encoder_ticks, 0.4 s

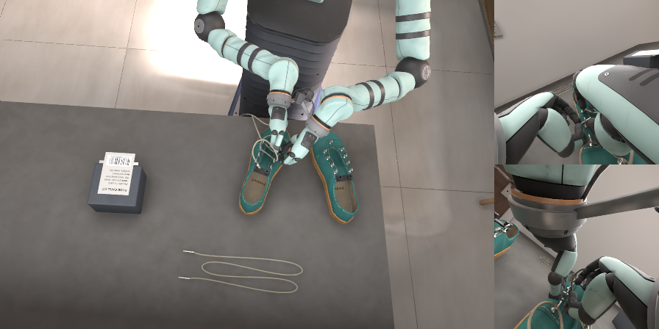R joints 45 8 -49 91 -4 -79 92, 568 59 88, 55 15 -82, 83 0 56, 7, tips 14 26 90, 15 54 92, 6 37 62. L joints 41 32 -35 98 47 -67 81, 573 74 68, 12 -49 -86, -99 -5 -11, 0, tips 15 -32 90, 16 -44 92, 6 -37 57. Torso joints 253. Base. Camera 1020 49 1014, -39 -5 -92, -28 96 6
2562,2138,1493,3082,2008,1152,3100,7,14,26,90,15,54,92,6,37,62,2515,2415,1654,3167,2579,1290,2965,0,15,-32,90,16,-44,92,6,-37,57,253,0,0,2048

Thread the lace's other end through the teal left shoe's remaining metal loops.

2544,2138,1500,3079,1962,1242,3165,7,14,25,91,14,54,91,5,37,62,2531,2455,1648,3180,2616,1245,2940,0,15,-34,89,16,-41,90,6,-37,57,253,0,0,2048
